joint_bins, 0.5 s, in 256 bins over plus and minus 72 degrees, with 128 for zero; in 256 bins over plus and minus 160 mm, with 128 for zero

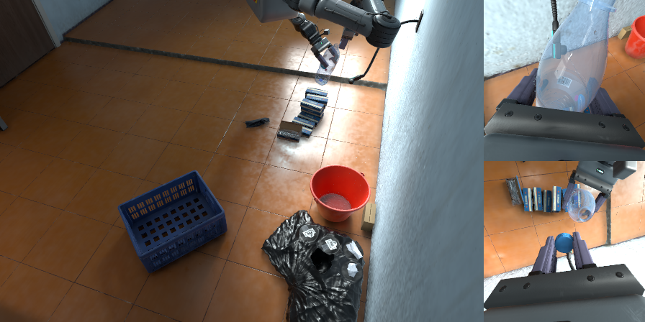R joints 72 56 -78 136 -76 -5 -160, 324 -143 555, 0 33 -95, 54 80 27, 30. L joints 22 40 -79 115 0 -30 -154, 339 -40 398, 42 -69 -58, -89 -43 -13, 79. Torso joints 22. Base. Camera -508 -1488 1398, 14 66 -74, 96 -26 -5

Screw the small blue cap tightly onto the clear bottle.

139 111 115 119 135 128 125 0 128 128 128 128 128 128 128 204 129 128 128 128
